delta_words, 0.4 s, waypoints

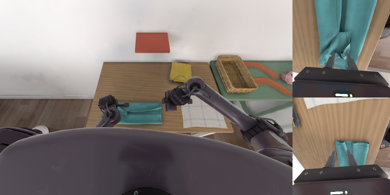R 119 607 275, -17 95 25, 0 26 -97, 34. L -209 670 243, -8 99 12, -1 12 -99, 36. Base. Camera 728, 0 88 47, 100 0 0

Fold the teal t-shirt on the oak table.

R right 0 L down 23 near 2 tipnear 2 B500500500
